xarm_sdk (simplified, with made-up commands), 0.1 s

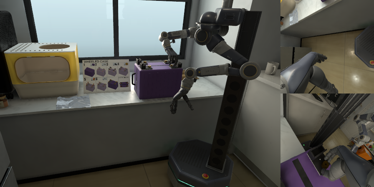R 385 -132 964, 1 1 -100, -93 37 0, 29, tips 15 25 124, 23 69 125, 6 69 125, -10 40 66, -21 39 59. L 128 306 812, -44 26 -86, -90 -4 44, 96, tips 15 12 123, 21 -106 124, 4 -106 125, -13 -107 122, -28 -104 102. Base. Camera -150 1357 1392, 44 -80 -41, -87 -50 3
right.set_servo_cartesian([385.2, -131.8, 963.5, -179.8, 0.7, -111.5])
right.set_gripper_position(254)
right.move_thumb(15.2, 25.1, 124.1)
right.move_index(23.3, 68.7, 125.4)
right.move_middle(6.0, 68.7, 125.0)
right.move_ring(-10.1, 40.2, 65.8)
right.move_little(-21.0, 39.2, 59.2)
left.set_servo_cartesian([127.7, 305.8, 812.0, 152.8, 14.4, -94.8])
left.set_gripper_position(850)
left.move_thumb(15.1, 12.1, 123.1)
left.move_index(21.1, -105.7, 124.2)
left.move_middle(4.0, -106.2, 125.3)
left.move_ring(-12.5, -106.9, 121.6)
left.move_little(-28.1, -104.4, 102.2)
base.move(0.0, 0.0, 0.0)

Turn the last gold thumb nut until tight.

right.set_servo_cartesian([385.3, -132.3, 963.3, -179.8, 0.6, -111.7])
right.set_gripper_position(217)
right.move_thumb(15.2, 28.1, 124.1)
right.move_index(23.3, 64.7, 125.4)
right.move_middle(6.0, 65.7, 124.9)
right.move_ring(-10.2, 40.1, 65.4)
right.move_little(-21.4, 39.0, 58.8)
left.set_servo_cartesian([127.9, 305.7, 812.2, 152.7, 14.4, -94.8])
